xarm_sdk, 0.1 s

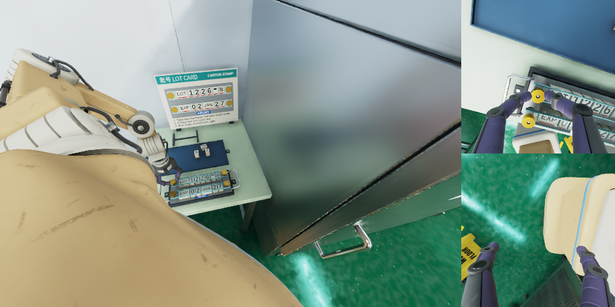R -3 -303 597, 0 0 -100, 0 100 0, 126, tips 0 -74 146, 0 74 147. L 143 476 914, 0 1 -100, 97 -25 0, 19, tips 0 18 146, 0 -18 146. Base. Head 43 50. Camera 68 56 1518, 46 43 -77, 68 -73 0
right.set_servo_cartesian([-2.8, -303.2, 596.8, -179.9, -0.1, -180.0])
right.set_gripper_position(850)
right.move_thumb(0.0, -74.5, 146.1)
right.move_index(0.0, 73.7, 146.7)
left.set_servo_cartesian([142.7, 476.0, 913.5, -179.8, -0.5, 75.6])
left.set_gripper_position(130)
left.move_thumb(0.0, 18.0, 145.9)
left.move_index(0.0, -18.0, 146.0)
base.move(0.0, 0.0, 0.0)
head.move(43.2, 50.4)

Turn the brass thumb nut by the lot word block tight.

right.set_servo_cartesian([-3.0, -303.1, 596.8, -179.9, -0.1, -180.0])
right.move_thumb(0.0, -74.4, 146.1)
right.move_index(0.0, 73.6, 146.8)
left.set_servo_cartesian([141.4, 473.4, 913.5, -179.8, -0.1, 45.9])
left.set_gripper_position(28)
left.move_thumb(0.0, 2.1, 140.0)
left.move_index(0.0, 1.8, 138.0)
base.move(0.0, -0.1, 0.0)
